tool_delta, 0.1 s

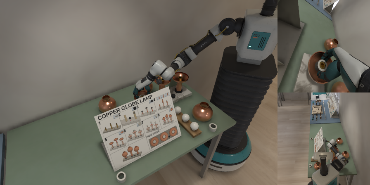R -11 744 857, 0 100 1, -99 0 -13, 44, tips 15 17 124, 24 76 126, 6 75 126, -10 42 56, -22 42 51. Base. Camera 857, -3 64 77, 100 5 0

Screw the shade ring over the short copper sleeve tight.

R500500498500501447504t499499500i499503500m500503500r500499506l500498504 B500500500
